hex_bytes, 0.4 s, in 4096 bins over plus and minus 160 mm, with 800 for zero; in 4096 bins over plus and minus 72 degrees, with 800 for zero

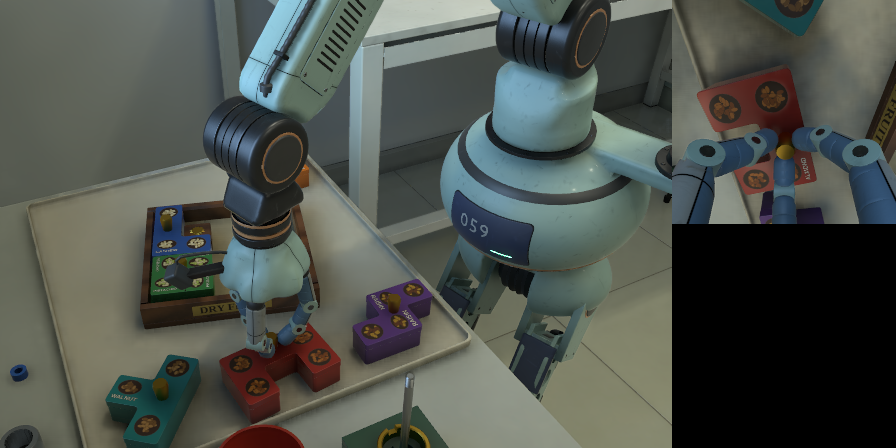R -75 562 556, 0 100 1, 20 -1 98, 15, tips 0 -14 147, 14 8 147, -13 8 147. Base. Camera 623, 0 59 81, 100 0 0

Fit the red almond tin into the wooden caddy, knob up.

808803823800800800FFF8008DE7B671176E78E8F777778C800800800
